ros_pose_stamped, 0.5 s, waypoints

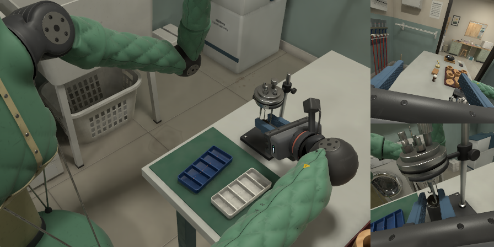R 641 329 85, -78 55 -30, 58 82 0, 24. L 539 570 392, 98 -20 -7, -20 -98 0, 110. Camera 805 -329 698, -36 63 -68, 88 48 -2
right_pose: {position: {x: 0.6412, y: 0.3291, z: 0.0848}, orientation: {x: -0.245, y: -0.768, z: -0.179, w: 0.563}}
right_gripper: {position: 0.0242}
left_pose: {position: {x: 0.5393, y: 0.5702, z: 0.3922}, orientation: {x: 0.728, y: -0.075, z: 0.678, w: 0.067}}
left_gripper: {position: 0.1100}

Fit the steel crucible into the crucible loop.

right_pose: {position: {x: 0.6370, y: 0.3318, z: 0.0799}, orientation: {x: -0.259, y: -0.816, z: -0.158, w: 0.492}}
right_gripper: {position: 0.0229}
left_pose: {position: {x: 0.5394, y: 0.5702, z: 0.3922}, orientation: {x: 0.728, y: -0.075, z: 0.678, w: 0.067}}
